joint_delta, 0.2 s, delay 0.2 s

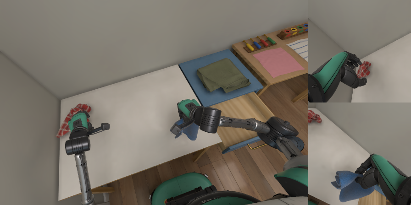R joints 46 33 -49 133 28 -106 59, 400 -66 1115, 5 0 -100, 100 5 5, 4, tips 12 28 124, 21 47 124, 5 48 126, -13 48 122, -28 49 109. L joints 13 32 4 116 16 -73 20, 534 354 1093, 33 8 -94, -92 -19 -34, 47, tips 15 -16 125, 21 -77 125, 4 -78 125, -13 -78 122, -28 -80 109. Torso joints 382. Base. Camera 158 89 1714, 51 -8 -86, -30 -95 -9

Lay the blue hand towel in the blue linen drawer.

R498504504504502501500496t509542480i496479489m500487492r501499500l500500500 L500499498504497497502499t500500500i500500500m500500500r500501500l500500500 B499432500
